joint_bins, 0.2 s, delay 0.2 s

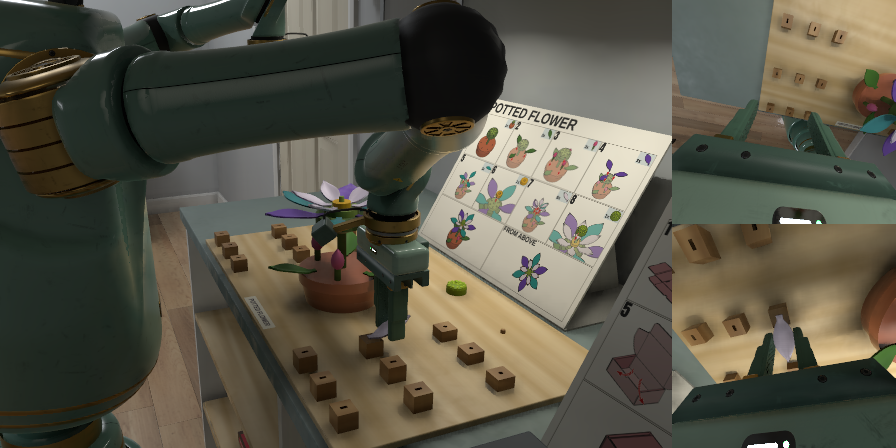R joints 115 36 -124 118 109 -73 98, 427 -165 46, 1 0 -100, 0 100 0, 26. L joints 112 64 -84 123 148 -127 -74, 403 281 230, 1 1 -100, 1 -100 -1, 70. Torso joints 279. Base. Camera 97 -823 434, 34 88 -32, 93 -36 -1

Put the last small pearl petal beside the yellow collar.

138 130 131 131 141 122 126 40 128 128 128 128 128 128 128 163 128 128 128 128
